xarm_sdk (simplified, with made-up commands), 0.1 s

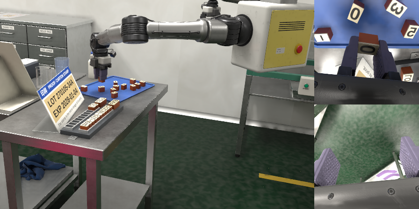R 561 -108 301, 0 0 -100, 0 -100 0, 94. L 465 606 92, 0 0 -100, -94 -33 0, 26. Base. Camera -1077 1242 572, 80 -50 -35, -51 -86 5
right.set_servo_cartesian([561.0, -108.2, 300.9, -180.0, 0.0, 0.0])
right.set_gripper_position(850)
left.set_servo_cartesian([465.3, 606.3, 92.0, 180.0, 0.0, -70.9])
left.set_gripper_position(237)
base.move(0.0, 0.0, 0.0)

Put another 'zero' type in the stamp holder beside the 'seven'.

right.set_servo_cartesian([561.1, -108.3, 301.0, -180.0, 0.0, 0.0])
left.set_servo_cartesian([409.9, 640.1, 91.8, 180.0, 0.0, -65.3])
left.set_gripper_position(204)
base.move(0.0, -0.1, 0.0)
